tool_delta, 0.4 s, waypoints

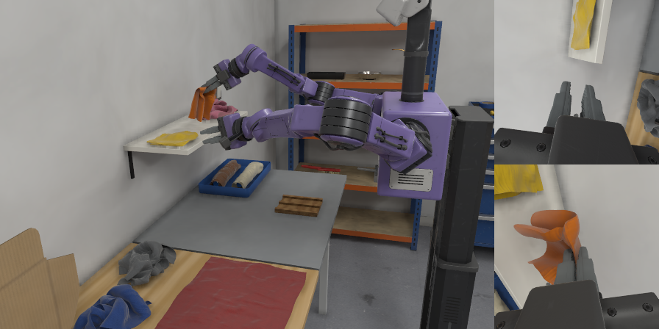R -153 225 1534, -82 50 26, -48 -86 16, 6. L -129 323 1230, -80 26 54, 22 96 -14, 18. Base. Camera 732, -1 32 95, 100 3 0

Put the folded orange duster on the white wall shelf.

R508535602481506497498 L508494510500502501500 B500500500
